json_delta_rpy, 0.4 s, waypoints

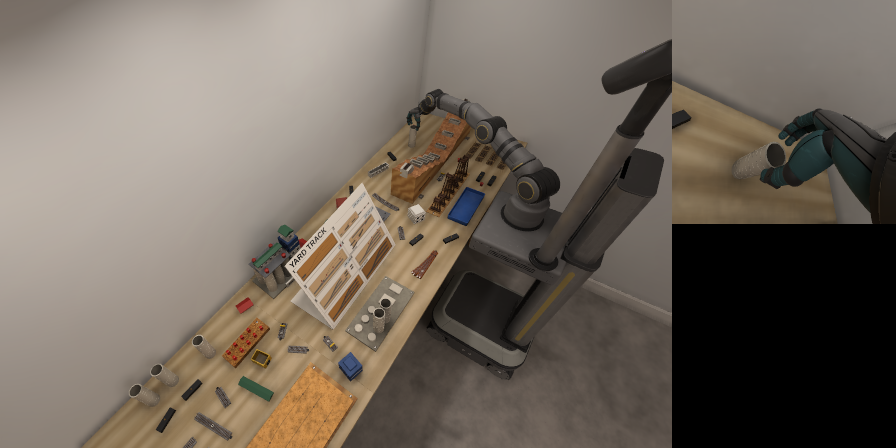R 670 -276 119, 0 0 -100, 90 -43 0, 46, tips 12 10 105, 18 69 105, 3 69 105. Base. Camera 48 1057 1091, 44 -48 -76, -80 -60 -8

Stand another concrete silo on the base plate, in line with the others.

{"arm": {"position": {"x": -0.2, "y": -0.1, "z": -18.2}, "grip": 0.39, "thumb": {"thumb_x": 0.1, "thumb_y": 7.2, "thumb_z": 0.0}, "index": {"index_x": 0.0, "index_y": -8.3, "index_z": 0.0}, "middle": {"middle_x": 0.0, "middle_y": -8.4, "middle_z": 0.0}}}
